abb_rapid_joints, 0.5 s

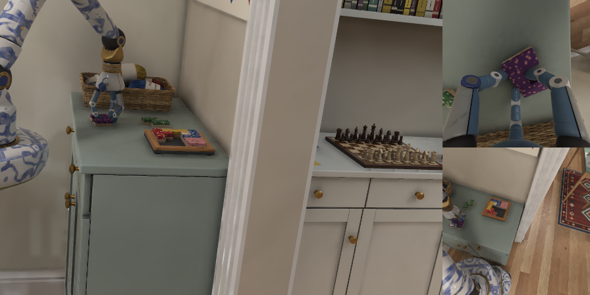R joints -26 28 -8 106 6 46 -93, 481 148 24, 0 0 -100, -30 95 0, 35, tips 0 -26 146, 23 13 147, -21 11 146. Torso joints 581. Base. Camera -399 -1575 541, 59 75 -29, 80 -59 12
MoveAbsJ [-25.7,27.7,-8.2,106.4,5.6,46.2,-93.0], vmax, fine, tool0;
g_MoveTo 35.1;
Set_thumb [0.0,-25.8,146.0];
Set_index [23.4,13.3,146.9];
Set_middle [-21.3,10.9,146.1];
Set_torso [581.2];
Set_base [0.0,0.0,0.0];

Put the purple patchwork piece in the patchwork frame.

MoveAbsJ [-25.2,23.4,-9.6,104.8,5.1,52.1,-89.9], vmax, fine, tool0;
g_MoveTo 20.5;
Set_thumb [0.0,-24.0,145.4];
Set_index [18.9,10.7,145.0];
Set_middle [-17.9,10.5,144.7];
Set_base [0.1,0.2,0.0];
